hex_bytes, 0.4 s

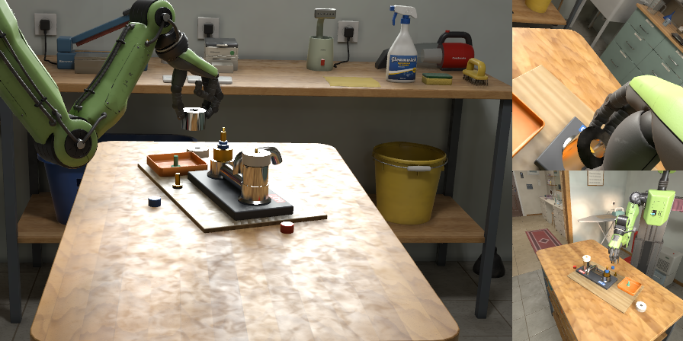R -111 380 1685, -1 100 0, 83 1 56, 41, tips 15 18 124, 24 74 125, 6 74 125, -10 42 57. Base. Camera 547, 1 28 96, 100 -4 0

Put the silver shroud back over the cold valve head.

722A677C38067F88ECB838008008008008008008008008007FF8157EE800800800
